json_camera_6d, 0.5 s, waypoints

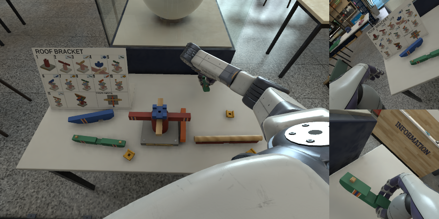R 212 -139 847, 0 56 83, 99 -10 6, 19, tips 15 29 124, 24 64 125, 6 63 125, -10 40 58, -21 40 53. L -488 147 376, 0 58 82, 15 81 -57, 96, tips 15 12 123, 21 -106 124, 4 -106 125, -13 -107 122, -28 -104 102. Base. Camera 1436, 0 -58 -82
{"right": {"position": [0.212, -0.139, 0.847], "rotation": [-0.120, -0.820, 0.560, 0.993, -0.102, 0.064], "gripper": 0.019, "thumb": [0.015, 0.029, 0.124], "index": [0.024, 0.064, 0.125], "middle": [0.006, 0.063, 0.125], "ring": [-0.010, 0.040, 0.058], "little": [-0.021, 0.040, 0.053]}, "left": {"position": [-0.488, 0.147, 0.376], "rotation": [0.989, -0.118, 0.087, 0.146, 0.808, -0.570], "gripper": 0.096, "thumb": [0.015, 0.012, 0.123], "index": [0.021, -0.106, 0.124], "middle": [0.004, -0.106, 0.125], "ring": [-0.013, -0.107, 0.122], "little": [-0.028, -0.104, 0.102]}, "base": [0.000, 0.000, 0.000]}

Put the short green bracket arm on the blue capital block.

{"right": {"position": [0.163, -0.126, 0.767], "rotation": [-0.489, -0.729, 0.479, 0.872, -0.404, 0.277], "gripper": 0.004, "thumb": [0.017, 0.047, 0.118], "index": [0.023, 0.056, 0.122], "middle": [0.006, 0.055, 0.121], "ring": [-0.010, 0.041, 0.057], "little": [-0.021, 0.040, 0.052]}, "left": {"position": [-0.488, 0.148, 0.376], "rotation": [0.988, -0.126, 0.093, 0.156, 0.806, -0.571], "gripper": 0.096, "thumb": [0.015, 0.012, 0.123], "index": [0.021, -0.106, 0.124], "middle": [0.004, -0.106, 0.125], "ring": [-0.013, -0.107, 0.122], "little": [-0.028, -0.104, 0.102]}, "base": [0.000, 0.000, 0.000]}
